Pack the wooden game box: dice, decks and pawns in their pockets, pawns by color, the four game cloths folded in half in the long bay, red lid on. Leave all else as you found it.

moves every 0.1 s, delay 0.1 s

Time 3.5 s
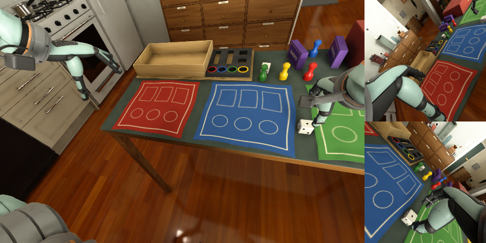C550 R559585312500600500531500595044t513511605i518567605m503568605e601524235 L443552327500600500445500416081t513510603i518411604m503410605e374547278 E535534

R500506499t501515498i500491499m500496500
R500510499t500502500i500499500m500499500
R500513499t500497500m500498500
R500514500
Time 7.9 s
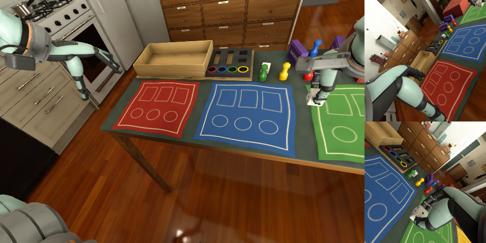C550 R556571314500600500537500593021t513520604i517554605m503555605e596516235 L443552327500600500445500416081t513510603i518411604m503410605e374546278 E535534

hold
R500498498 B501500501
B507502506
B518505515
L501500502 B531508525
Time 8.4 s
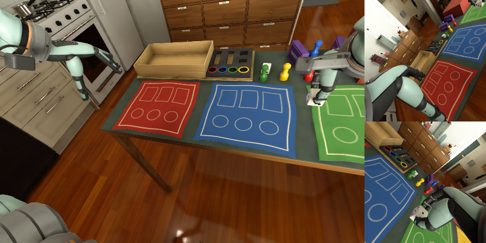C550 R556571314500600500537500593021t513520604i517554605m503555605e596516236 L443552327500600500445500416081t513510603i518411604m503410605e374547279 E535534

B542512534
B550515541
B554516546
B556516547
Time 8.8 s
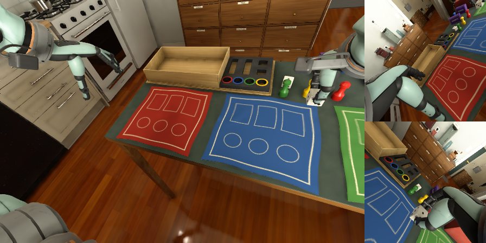C550 R557572315500600500537500593021t513520604i517554605m503555605e596517236 L443553328500600500445500416081t513510603i518411604m503410605e374546279 E535534

B554516545
B549514541
B540512534
B530509525
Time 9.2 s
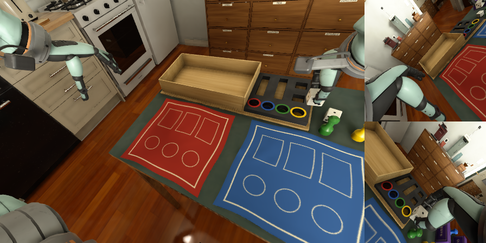C550 R556571314500600500537500593021t513520604i517554605m503555605e596516235 L443553327500600499445500416081t513510603i518411604m503410605e373546277 E535534

B518505515
hold
hold
hold
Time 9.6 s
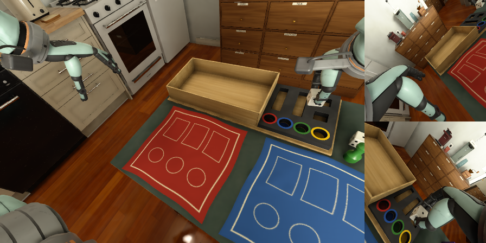C550 R556571313500600500537500593021t513520604i517554605m503555605e596515234 L443552326500600500445500416081t513510603i518411604m503410605e373546276 E535534

hold
hold
hold
hold
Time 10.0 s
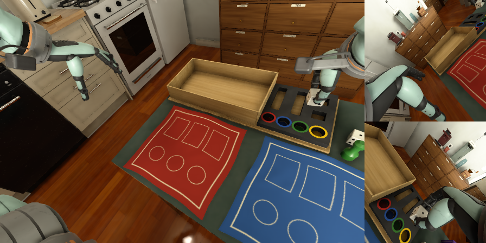C550 R556571314500600500537500593021t513520604i517554605m503555605e596516236 L443553327500600500445500416081t513510603i518411604m503410605e374546278 E535534

hold
R500498498
hold
E495499
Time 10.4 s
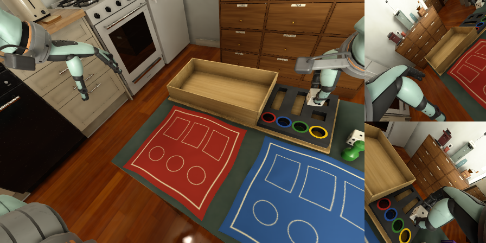C550 R556571314500600500537500593021t513520604i517554605m503555605e596516236 L443552327500600500445500416081t513510603i518411604m503410605e374546279 E535534

E474495
E442490
E411484
E394481
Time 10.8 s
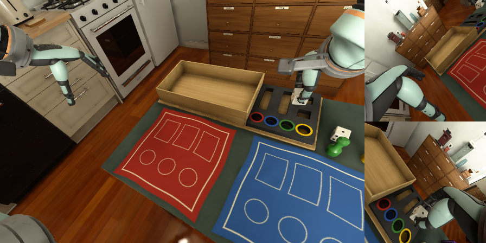C550 R548571319500600500528500596021t513520604i517554605m503555605e595516244 L434552321500600500453500412081t513510603i518411604m503410605e370546266 E530533

E396481
E417485
hold
hold
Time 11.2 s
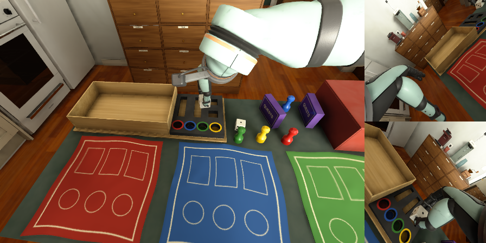C549 R507572329500600500487500599021t513520604i517554605m503555605e581516279 L402553286500600500492500400081t513510603i518411604m503410605e365547209 E505529

hold
hold
hold
hold
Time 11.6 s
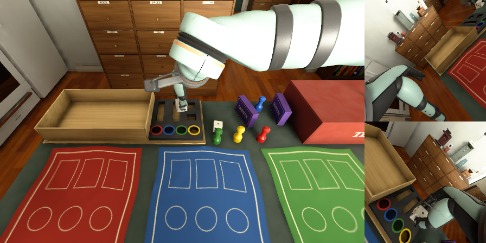C548 R500572329500600500480500598021t513520604i517554605m503555605e576517285 L398553278500600500500500400081t513510603i518411604m503410605e367547199 E500528

hold
R502499501500501500500
R503500504500502500500
R504502510500503500500
R506504515500504500500
R507506518500506500500
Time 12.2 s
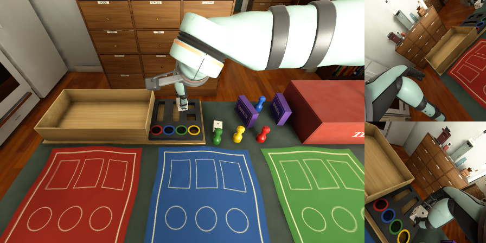C548 R501573332500600500483500598021t513520604i517554605m503555605e576517286 L398553278500600500500500400081t513510603i518411604m503410605e367547199 E500528

R508507520501507500500
R509507521501507500500
R509507521501507500500
R508507521501507501500
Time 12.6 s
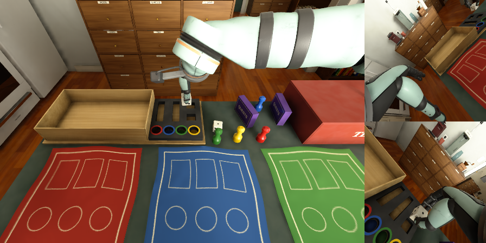C548 R504576341500600500492500600021t513520604i517554605m503555605e574520287 L398553278500600500500500400081t513510603i518411604m503410605e367547199 E500528

R508509521500508501500
R507512519500507500500
R506515515501504500500
R504517508
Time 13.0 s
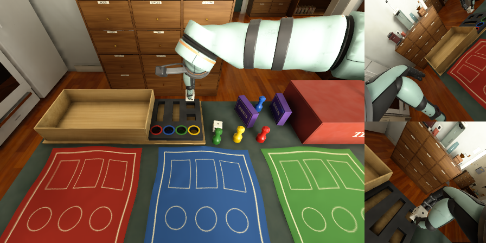C548 R507581350500600499503501600021t513520604i517554605m503555605e571524289 L398553278500600500500500400081t513510603i518411604m503410605e367547199 E500528

R502516502
R501511499
R501506499
R501503499
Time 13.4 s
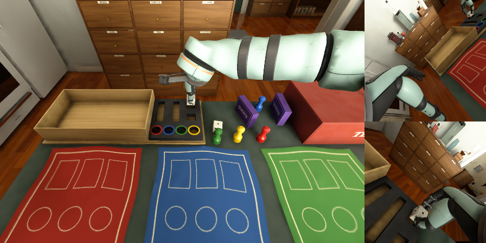C548 R507588352500600500505500600021t513520604i517554605m503555605e570529290 L398553278500600500500500400081t513510603i518411604m503410605e367547199 E500528

hold
hold
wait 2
R501499499
R501501499
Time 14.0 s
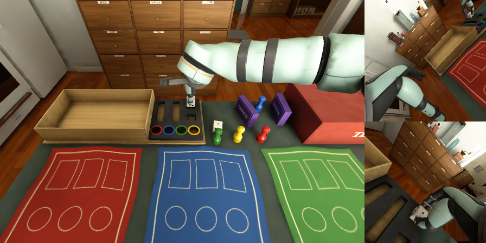C548 R508590353500600500505500600021t513520604i517554605m503555605e570529291 L398553278500600500500500400081t513510603i518411604m503410605e367547199 E500528

R501503498
R501504498
R501504499500501499500
R501504499
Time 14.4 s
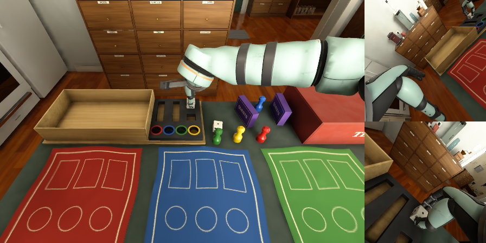C548 R508592352500600500505500600021t513520604i517554605m503555605e570530291 L398553278500600500500500400081t513510603i518411604m503410605e367547199 E500528

R501502498500500500500
R501501498
hold
hold
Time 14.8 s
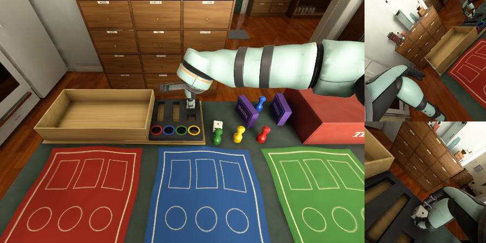C548 R508593352500600500505500600021t513520604i517554605m503555605e570531291 L398553278500600500500500400081t513510603i518411604m503410605e367547199 E500528

hold
Rt500507498i500494498m500498499
Rt500501500i500499500m500499500
Rt500499500i500501500m500501500
Rt500499500i500502500m500502500
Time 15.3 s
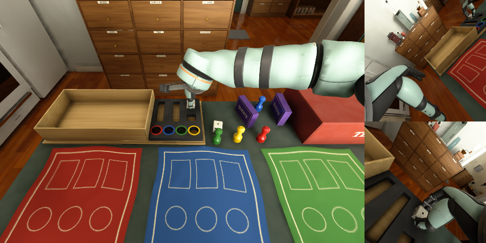C548 R508593352500600500505500600023t512519604i517554605m503555605e570531291 L398553278500600500500500400081t513510603i518411604m503410605e367547199 E500528

Rt500498500i500502500m500503500
Rt500498500i500503500m500503500
Rt500496500i500507500m500506500
Rt501498500
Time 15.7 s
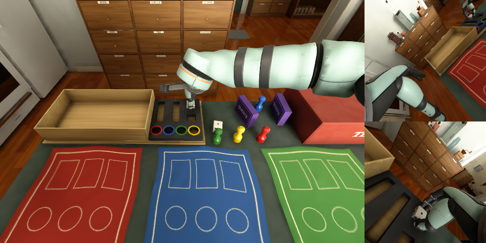C548 R508593352500600500505500600028t512517604i517558605m503559605e570531291 L398553278500600500500500400081t513510603i518411604m503410605e367547199 E500528

hold
hold
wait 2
R501496499
R501492499
